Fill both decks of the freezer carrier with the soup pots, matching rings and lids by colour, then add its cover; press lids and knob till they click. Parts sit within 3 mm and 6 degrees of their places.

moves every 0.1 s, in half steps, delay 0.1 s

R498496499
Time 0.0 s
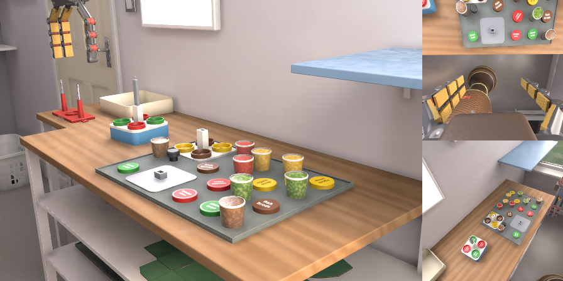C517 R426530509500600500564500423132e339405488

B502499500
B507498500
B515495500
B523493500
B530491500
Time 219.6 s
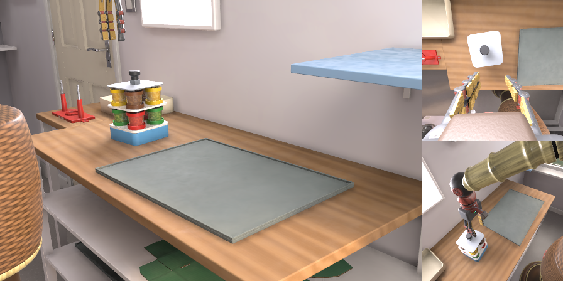C517 R425525626500600500564500423065e377413542

hold
hold
hold
hold
hold
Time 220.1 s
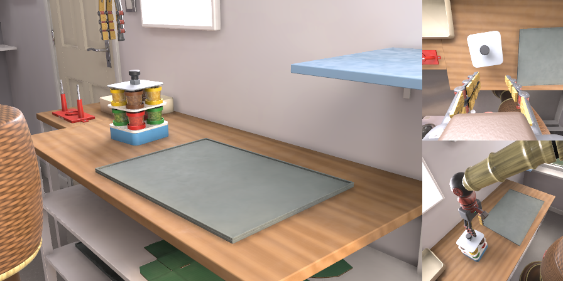C517 R425525626500600500564500423065e377413542

done
